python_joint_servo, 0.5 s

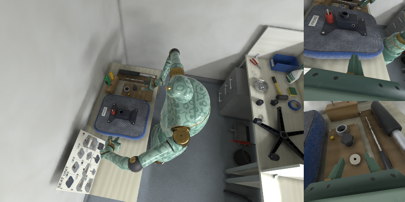R joints -11 77 -53 117 -24 -56 -46, 296 -415 51, 73 -12 -67, -16 -99 0, 60. L joints 85 33 -121 62 -42 73 -134, 492 160 151, -24 -70 -67, -95 33 0, 0. Torso joints 394. Base. Camera 263 524 1517, -3 -47 -88, -100 -2 4
right.servo_j([-0.199, 1.342, -0.927, 2.038, -0.416, -0.978, -0.809])
right.gripper.move(0.060)
left.servo_j([1.492, 0.578, -2.115, 1.083, -0.738, 1.266, -2.330])
left.gripper.move(0.000)
torso.move(0.394)
base.move(0.000, 0.000, 0.000)

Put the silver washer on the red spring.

right.servo_j([-0.142, 1.233, -0.937, 1.904, -0.438, -0.891, -0.875])
